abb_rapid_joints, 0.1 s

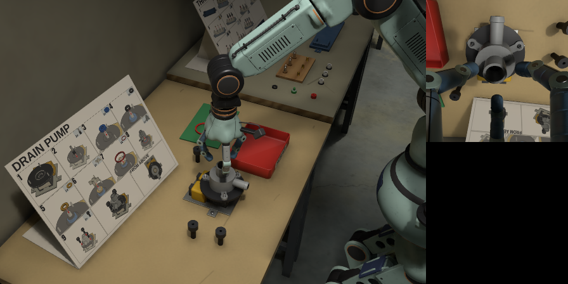R joints -40 29 92 -6 52 -29, 401 339 146, 0 1 -100, 31 95 1, 52, tips 0 -34 146, 30 17 146, -29 17 146. Torso joints 272. Base. Camera -73 1095 976, 42 -63 -65, -83 -56 1
MoveAbsJ [-39.5,29.3,92.4,-6.4,51.9,-28.8], vmax, fine, tool0;
g_MoveTo 52.4;
Set_thumb [0.0,-34.5,146.1];
Set_index [29.7,17.1,146.5];
Set_middle [-29.4,16.9,146.2];
Set_torso [272.4];
Set_base [0.0,0.0,0.0];

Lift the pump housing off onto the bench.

MoveAbsJ [-39.3,30.7,93.2,-7.1,49.9,-25.7], vmax, fine, tool0;
g_MoveTo 52.8;
Set_index [30.1,17.4,146.4];
Set_middle [-29.5,17.0,146.3];
Set_base [-0.1,0.0,0.0];
